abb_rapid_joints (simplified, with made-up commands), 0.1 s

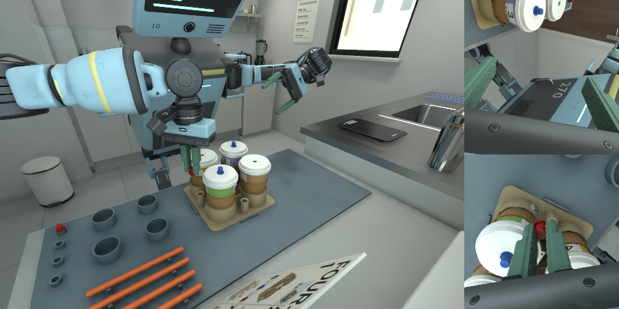R joints 131 37 -92 107 -80 93 -57, 479 -152 177, 0 0 -100, -80 -60 0, 12. L joints 119 75 -75 119 -34 70 -158, 381 206 275, -16 -83 -54, -23 -50 84, 97. Torso joints 379. Base. Camera 883 -322 446, -71 51 -48, 58 82 1
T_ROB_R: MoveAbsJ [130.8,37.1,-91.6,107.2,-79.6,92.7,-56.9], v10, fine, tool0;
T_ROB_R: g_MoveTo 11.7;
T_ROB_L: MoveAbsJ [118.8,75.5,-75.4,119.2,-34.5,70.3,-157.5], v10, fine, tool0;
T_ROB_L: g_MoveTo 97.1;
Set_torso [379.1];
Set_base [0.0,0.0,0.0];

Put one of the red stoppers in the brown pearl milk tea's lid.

T_ROB_R: MoveAbsJ [132.5,28.7,-90.8,101.0,-77.7,93.4,-54.5], v400, fine, tool0;
T_ROB_R: g_MoveTo 6.7;
T_ROB_L: MoveAbsJ [119.0,75.5,-75.3,119.2,-34.4,70.4,-157.4], v20, fine, tool0;
T_ROB_L: g_MoveTo 96.6;
Set_torso [377.8];
Set_base [-0.1,-0.2,0.0];
